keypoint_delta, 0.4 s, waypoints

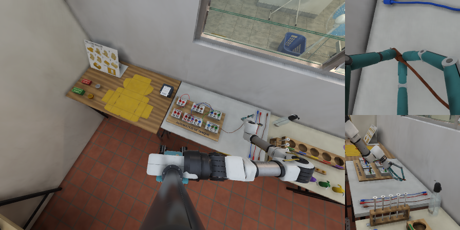R 711 1079 385, 46 73 51, -49 68 -54, 8, tips 0 -18 200, 7 2 200, -5 3 199. Base. Camera 1158, -1 93 36, 100 1 0

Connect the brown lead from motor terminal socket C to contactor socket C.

R497423508484520487491507494t500506498i499498499m503494498
